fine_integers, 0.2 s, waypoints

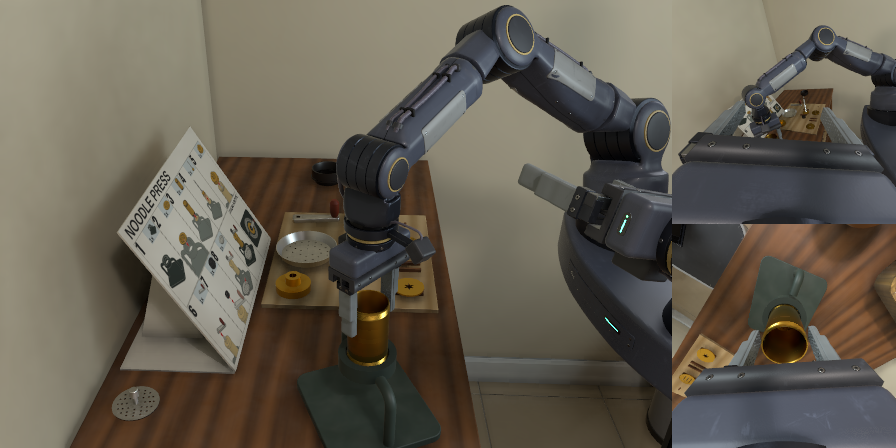R 559 78 184, 0 0 -100, 78 62 0, 69. L 391 257 458, 27 -96 -7, -92 -24 -31, 110. Base. Camera 689 776 731, -11 -86 -50, -99 12 0
55852,7796,18430,-13643,-28275,15,6859,39053,25651,45788,13325,-13847,15833,11000,0,0,0

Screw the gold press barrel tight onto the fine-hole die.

55919,7904,18450,-6197,-30773,51,6859,39065,25656,45785,13327,-13842,15829,11000,5,9,1
